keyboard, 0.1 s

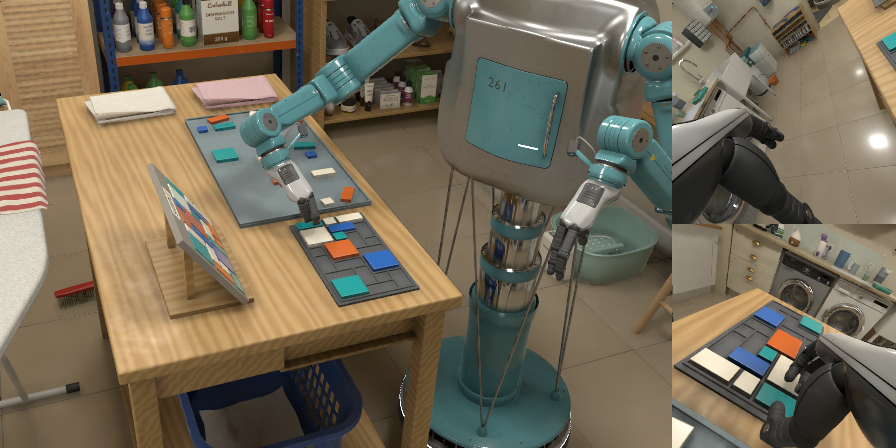R -25 904 1439, 30 95 11, 38 -1 -93, 17, tips 17 24 107, 17 70 108, 7 44 72. L 434 776 1140, 1 100 2, 62 -3 78, 96, tips 15 12 123, 21 -106 124, 4 -106 125. Base. Camera 1782, 2 54 84, 100 -3 0

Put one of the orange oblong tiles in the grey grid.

R> d6 r4 w9 q4 z3
